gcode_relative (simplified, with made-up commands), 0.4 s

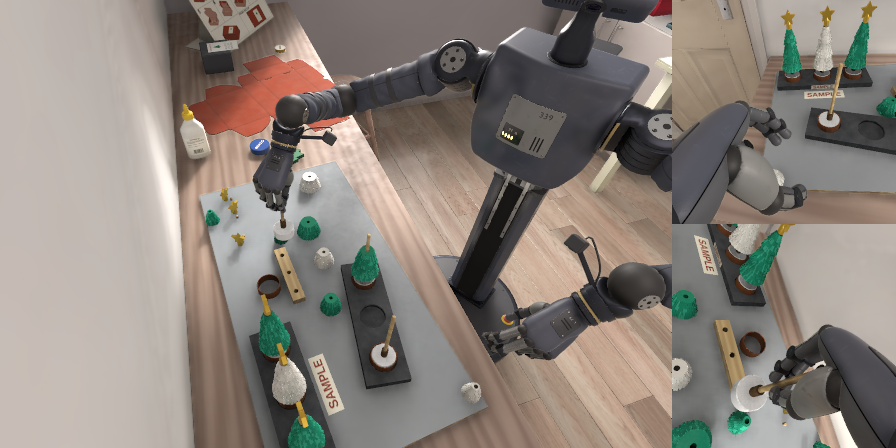R 577 -356 184, 3 -2 -100, 94 33 2, 0, tips 15 36 125, 24 53 125, 6 49 125, -10 41 63, -22 40 58. L 520 190 199, -1 -50 -87, -100 9 -4, 56, tips 15 -11 124, 24 -82 126, 7 -82 126, -10 -40 65, -21 -39 60. Base. Camera 986 184 883, -49 -43 -75, -67 74 1

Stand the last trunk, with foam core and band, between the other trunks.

T1 G91 G1 X78.7 Y41.1 Z-25.4 A-0.5 B0.0 C-0.1 S0.0
